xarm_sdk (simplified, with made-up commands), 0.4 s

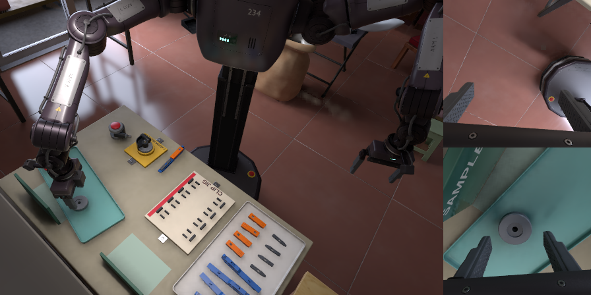R 599 -371 60, 0 0 -100, -97 -26 0, 67. L 345 503 201, 0 0 -100, 0 -100 0, 110. Base. Camera 973 91 908, -64 -7 -77, -23 97 10
right.set_servo_cartesian([598.5, -370.7, 60.3, -179.9, 0.3, -75.1])
right.set_gripper_position(516)
left.set_servo_cartesian([345.4, 503.2, 201.1, 179.9, 0.2, 0.0])
left.set_gripper_position(850)
base.move(0.0, 0.0, 0.0)

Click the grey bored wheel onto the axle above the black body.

right.set_servo_cartesian([602.9, -372.0, 54.0, -179.8, 0.0, -74.6])
left.set_servo_cartesian([345.2, 503.2, 201.2, 179.9, 0.1, 0.0])
